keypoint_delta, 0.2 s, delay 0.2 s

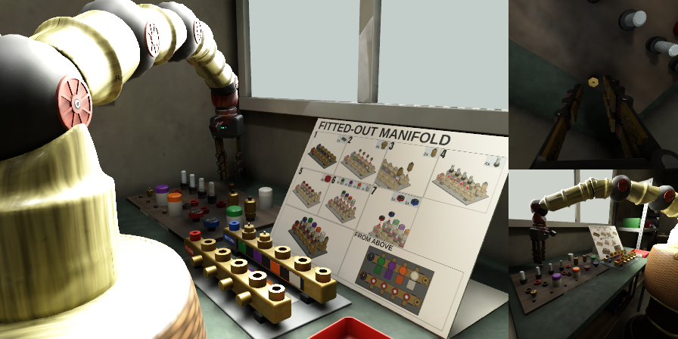R -81 296 1256, 3 99 12, -94 -1 33, 34. Base. Camera 1215, -1 22 97, 100 3 0

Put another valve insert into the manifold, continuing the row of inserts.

R500523499 B500500500
